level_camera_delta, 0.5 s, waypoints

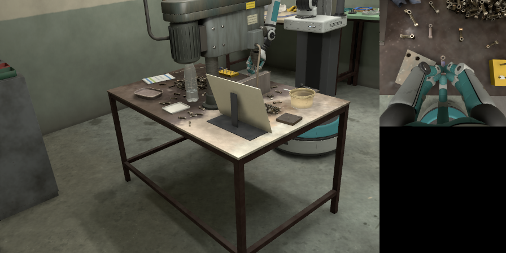R 335 669 2179, -49 80 -35, 14 47 87, 7, tips 0 -12 145, 13 -2 146, 8 11 146, -5 9 147, -10 -2 146. Base. Camera 728, -4 42 91, 100 9 0

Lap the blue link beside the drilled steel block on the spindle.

R475528535508504495493t498506497i485509489m482482483r512488490l524511481
